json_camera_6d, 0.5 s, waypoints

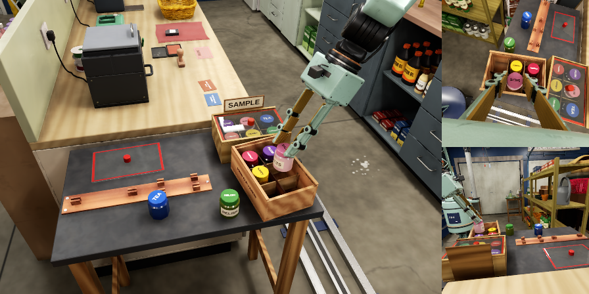R 181 -11 922, -47 79 40, -38 -59 71, 47. Base. Camera 740, 0 -76 -64
{"arm": {"position": [0.181, -0.011, 0.922], "rotation": [-0.798, -0.177, -0.576, -0.382, -0.591, 0.711], "gripper": 0.047}, "base": [0.000, 0.000, 0.000]}

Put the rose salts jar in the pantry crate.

{"arm": {"position": [0.181, 0.031, 0.958], "rotation": [-0.798, -0.177, -0.576, -0.382, -0.591, 0.711], "gripper": 0.039}, "base": [0.000, 0.000, 0.000]}
